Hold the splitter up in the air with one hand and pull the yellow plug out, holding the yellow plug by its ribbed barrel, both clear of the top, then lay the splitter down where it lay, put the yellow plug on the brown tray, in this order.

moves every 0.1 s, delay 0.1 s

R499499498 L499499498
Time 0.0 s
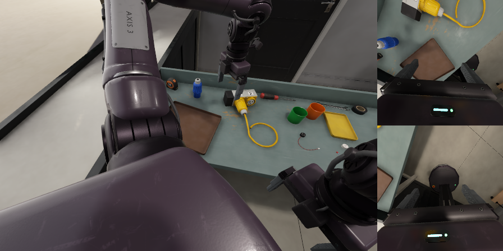C552 R554596265500600500539500408110e573495196 L539602376500600500539500408110e472515349

R499501498 L499501498
R500507499e500508502 L499506498e503507500
R500514499e500515502 L499513499e503514500
R499519498e500520502 L499518499e503519500
R499523498e501522503 L500522499e503521501
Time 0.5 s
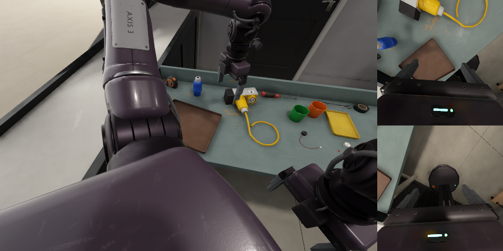C552 R554596265500600500539500408110e573494196 L539602376500600500539500408110e472514349

R499525498e501523504 L499524498e503523502
R500522499e501521502 L499521498e502521501
R499519499e500520501 L499518498e502519500
R499518498e500520501 L499518498e503519500
R499518498e500520501 L499518499e503520500
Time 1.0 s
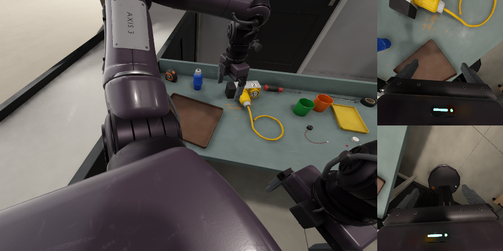C552 R554598265500600500539500408110e573495197 L539603376500600500539500408110e472514349

R500520499e500521502 L500520499e503520501
R500519499e500521502 L500519499e503520500
R500520499e500521502 L499519499e502520500
R499520499e500521501 L499519498e502520500
R499519498e500521501 L499519498e502520500
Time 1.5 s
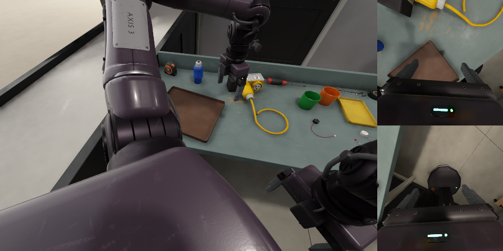C552 R554598265500600500539500408110e573495197 L539603376500600500539500408110e472514349

R499516498e499519500 L499515499e502519500
R500510499e498515499 L499510499e502515499
R499504499
hold
hold
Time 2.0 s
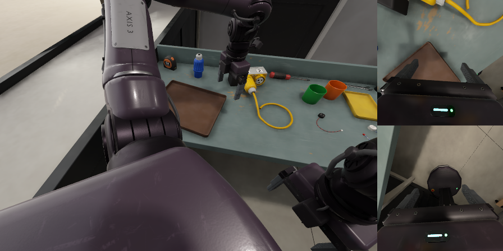C552 R554595265500600500539500408110e573495196 L539601376500600500539500408110e472515349

hold
hold
R502499509504500501470 L504499509500502498482e509495498
R504498521509501502500 L510498521500504497500e516491496
R507497532513501503500 L514499532501506495500e520495499
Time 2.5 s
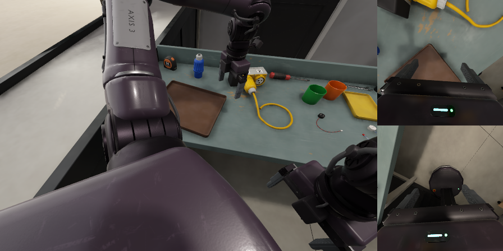C552 R555595268499600504539504408110e574496196 L541601379502600500537499407110e473514348

R509496540516501504500 L517500540502508494500
R509495544518502505500 L517500544502508493500
R508495544518502505500 L516500543502508492500
R508494543518501505500 L515500541503509491500
R508493543518502504500 L514501540503509491500
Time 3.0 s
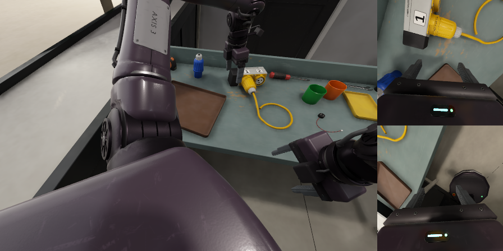C552 R559593291492594534535535413080e580503196 L550602402514599500523497403092e484514349

R508493540517502504500 L512500537503508492500
R507494535516501504500 L510500532503508494500
R505496525512501503500 L507499524503506495500
R503497515508501502500 L505498514502503496500
R500497507 L501498506
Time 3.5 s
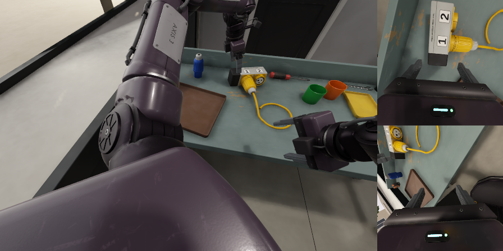C552 R564591310487581558530559425080e586512198 L556603420525597502509500400092e493521351

hold
hold
R500500498
L500499498
hold
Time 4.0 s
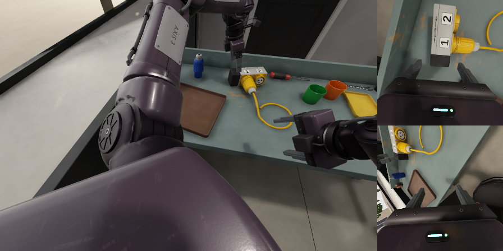C552 R564590312487579559529560426080e587513199 L557603421526596502508500400092e495522352

R499499498 L499498497
R498499497
L499498497
hold
L499498498500501500500
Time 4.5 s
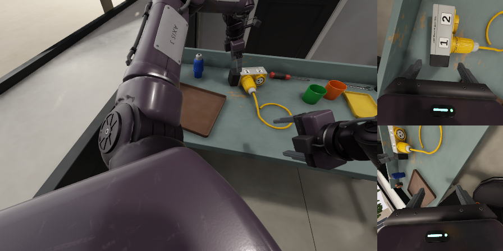C552 R564590311487579559529560426080e587513198 L557602420526596502508500400092e494522352

hold
L499503498
L500511498
L501520498
L502529498
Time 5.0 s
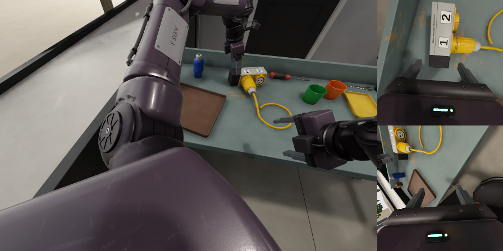C552 R564590311487579559529560426080e587513198 L557606420526596502507500400092e494523352

L504532498
L504528498
L502520499
L501514498
L501508498
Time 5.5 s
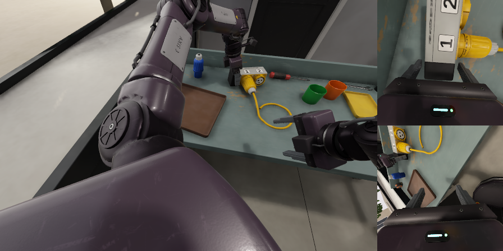C552 R564591311487579559529560426080e587513198 L559621420526597502507500400092e496530354

L500503498
hold
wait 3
L499498499
hold
L499498498
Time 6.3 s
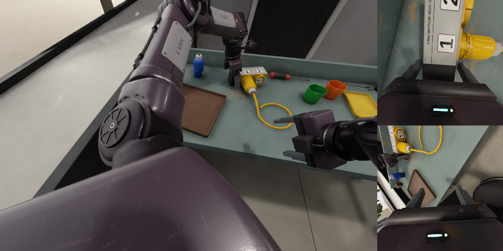C552 R564590311487579559529560426080e587513198 L559623420526596502507500400092e497532355

hold
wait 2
L499498498500499500460
L499498498500499500460
L499498498501500500460
hold
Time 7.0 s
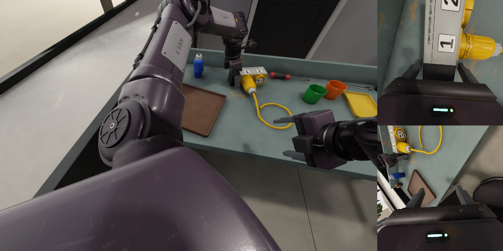C552 R564590311487579559529560426080e587513198 L559623420526596502508500400092e497532355

hold
L499499499500500500460
L499499499500500500460
L499499498500500500490
R500499502502500500500 L499494498500500500490
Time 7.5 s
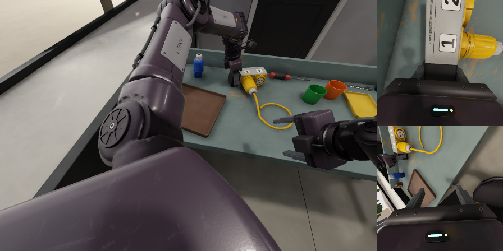C552 R564590311487579559529560426080e587513198 L559623420526596502508500400060e497531355

R501498507504500501500 L500484497500500500490
R503496514507501502500 L502468496500502499500
R505494523511501502500 L505454492499505497500
R505493529513501503500 L507449488499509497500
R506493532514502504500 L511455483499513496500
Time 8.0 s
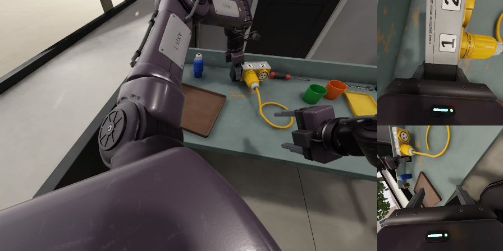C552 R565589318485572568527569432080e589517199 L559612419526597501504500400060e496526353

R506493531514502503500e504518514 L513466480498516496500
R505494526512501503500e500510514 L514476479497517496500
R504494522511501502500e499508513 L514482479498517495500
R504494519510501502500e499509512 L513487479498517495500
R502495517509501502500e497507513 L512489479497517495500
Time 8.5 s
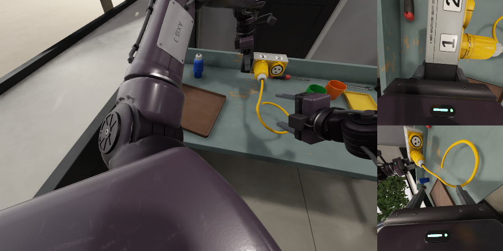C552 R569586335484554583521584450080e591524205 L567597409530595490474498403060e497518349

R502495515508501502500e497507513 L512491479497517496500
R503495514507501502500 L512493479498517496500
R503496513507501501500 L512494479498516496500
R502497512506500501500 L512495479497516496500
R502496512506500502500e498510511 L512495478497517496500
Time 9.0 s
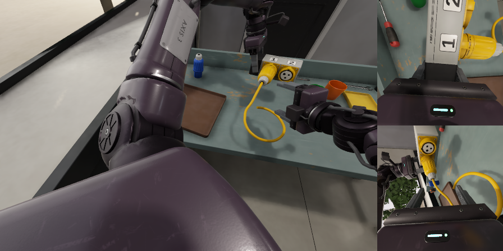C552 R571584345483541590517591462080e590528211 L574593399530593477444498417060e501516347

R502496511506501502500e497508512 L511495479497517496500
R502496510506501501500e496507512 L511496479497517496500
R502496509505501501500 L510497480497516496500
R501496508505501501500 L510496481497514497500
R500496507504500501500 L508496484497511498500
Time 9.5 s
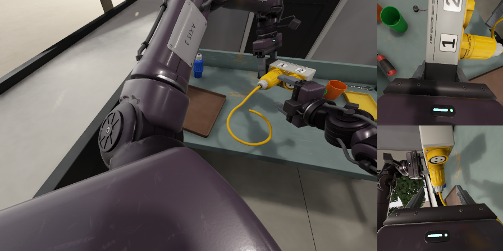C552 R572583352483531594514595471080e589532216 L581593388525590464420499441060e506517346

R501498504503500500500 L505497488497508498500
R500498501502500500500 L502497492498505498500
L499497495498502499500
hold
R499499498 L499496498
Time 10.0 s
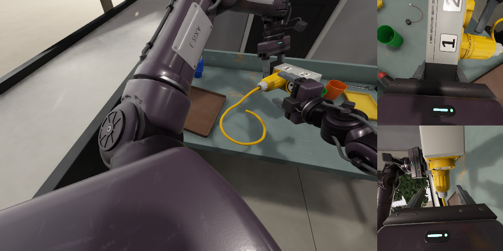C552 R573582354483526595513596476080e589534217 L584593383522588459412500452060e509518345

hold
hold
L498497497
hold
R498498498
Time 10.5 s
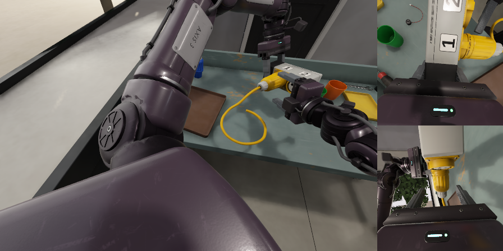C552 R573582354483526595513596476080e589535217 L584593384522588459412500452060e509518345

hold
R499498498
hold
hold
R497503509501500500500
R495508520502500501500
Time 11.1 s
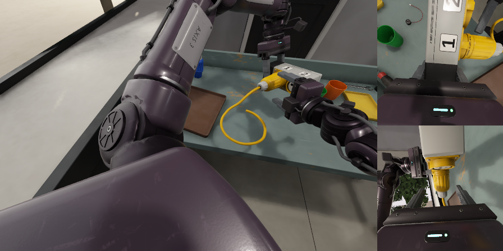C552 R573582355483526595513596476080e589534217 L584593384523588459412500452060e509518345

R494509525
R495507525
R495504520
R496503512
R498500505
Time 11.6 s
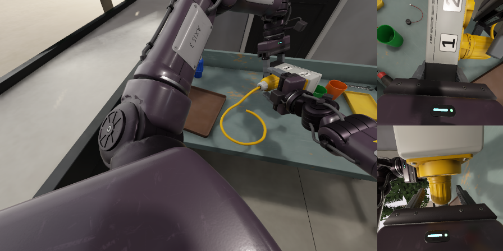C552 R570587368482525595512597477080e582543229 L584593383523588459412500452060e509518345

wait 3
R499499498500500500460
R499499498500500500460
R499499498500500500460
hold
hold
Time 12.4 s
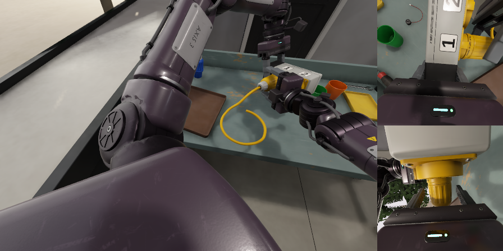C552 R570587370483525595512597477079e581544231 L584593383523588459412500452060e509518345

R499498497501500500460
R499498498501500500460
R499498498500500500490
R496498497500500500490
R491499496500499500490 L499497498499498499500
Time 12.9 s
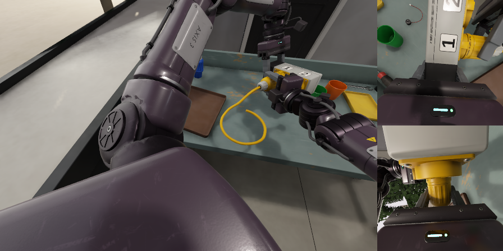C552 R570587369483524595512597478049e581544230 L584593383522588459412500452060e509518345

R486499496500498500500 L500497499499497499500
R482500495500497500500 L501496499500496500500
R481500495
R482500495 L504496500500495499500
R483500496
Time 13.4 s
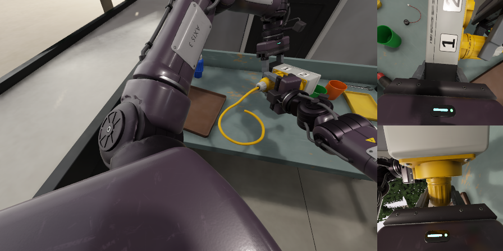C552 R568587369483524596513597478049e581543230 L583593383522588458412499453060e508518345

hold
hold
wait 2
R483495497500496502500 L505495501502494498500
R484493497 L505495502503494498500
R485502495501496500500 L505496501500495500500
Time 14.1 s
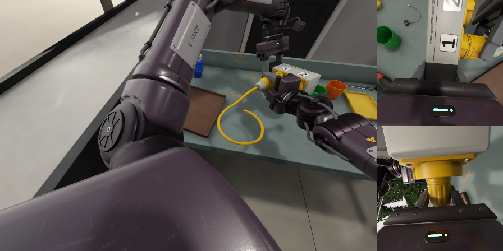C552 R568587369483525595512597477049e581543230 L582593383522588458412500453060e508518345

R485511494501496498500 L504498500498495501500
R485503495500497500500 L505497501500495499500
R484492497499498503500 L505493502503494497500
R484498496499497502500 L504493501500495499500
R484508494500496499500 L503496500497496500500
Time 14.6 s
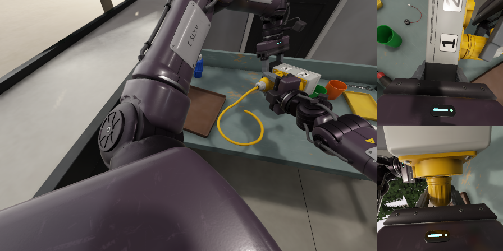C552 R568587369483524596513597479049e581543230 L582593383522588458412500452060e507517345

R485503495500497500500 L505497501500495499500
R484492497499498504500 L505494502503494498500
R484498495499497502500 L505493501500495499500
R485508494500496498500 L504496500498496500500
R485503495500497500500 L505497501500495499500
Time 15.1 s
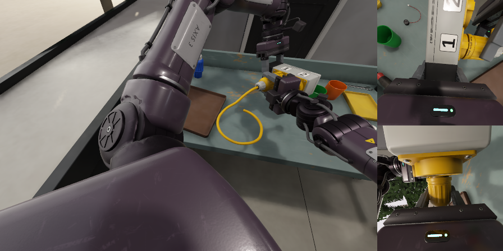C552 R568587369483523596514597479049e582543230 L583593383522588458412499453060e508518345

R484492497499498504500 L505494502503494498500
R484498496499497502500 L504493502501495499500
R485509494500496498500 L504496500498496500500
R485503495499497500500 L505497501500495499500
R484492497498498504500 L505494502503494498500
